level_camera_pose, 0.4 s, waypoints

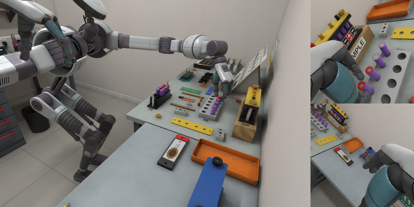R -300 135 498, 1 100 0, 98 -1 -19, 119, tips 21 -14 152, 30 130 154, 6 130 155. L 352 419 847, 1 100 0, -35 0 94, 17, tips 22 -32 153, 23 -84 155, 9 -54 93. Base. Camera 1296, 1 49 87, 100 -2 0
R425534375501600500598499481119t500500500i500500500m500500500 L588605462501600500465500594017t500500500i500500500m500500500 B500500500

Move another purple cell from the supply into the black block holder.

L588605462501600500465500594003t500491500i501508500m500500499
